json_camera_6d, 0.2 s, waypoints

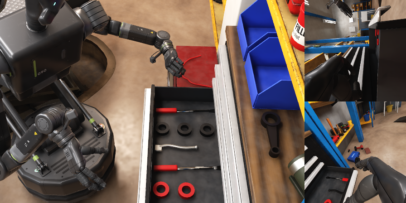R -152 208 1130, 79 37 48, -3 81 -58, 96, tips 15 -12 123, 21 106 124, 4 106 125, -13 107 122, -28 104 102. L 143 -116 1619, 74 67 -5, 37 -34 86, 10, tips 18 -29 106, 18 -65 107, 6 -43 74, -10 -40 66, -22 -39 59. Camera 1740, 0 -66 -75
{"right": {"position": [-0.152, 0.208, 1.130], "rotation": [0.607, -0.448, -0.657, -0.025, 0.815, -0.579], "gripper": 0.096, "thumb": [0.015, -0.012, 0.123], "index": [0.021, 0.106, 0.124], "middle": [0.004, 0.106, 0.125], "ring": [-0.013, 0.107, 0.122], "little": [-0.028, 0.104, 0.102]}, "left": {"position": [0.143, -0.116, 1.619], "rotation": [-0.560, 0.658, 0.504, 0.373, -0.343, 0.862], "gripper": 0.010, "thumb": [0.018, -0.029, 0.106], "index": [0.018, -0.065, 0.107], "middle": [0.006, -0.043, 0.074], "ring": [-0.010, -0.040, 0.066], "little": [-0.022, -0.039, 0.059]}}

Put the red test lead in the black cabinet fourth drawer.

{"right": {"position": [-0.152, 0.208, 1.130], "rotation": [0.606, -0.449, -0.656, -0.025, 0.814, -0.581], "gripper": 0.096, "thumb": [0.015, -0.012, 0.123], "index": [0.021, 0.106, 0.124], "middle": [0.004, 0.106, 0.125], "ring": [-0.013, 0.107, 0.122], "little": [-0.028, 0.104, 0.102]}, "left": {"position": [0.142, -0.133, 1.662], "rotation": [-0.561, 0.793, 0.237, 0.057, -0.249, 0.967], "gripper": 0.010, "thumb": [0.018, -0.029, 0.106], "index": [0.018, -0.064, 0.108], "middle": [0.006, -0.043, 0.074], "ring": [-0.009, -0.040, 0.066], "little": [-0.021, -0.039, 0.059]}}
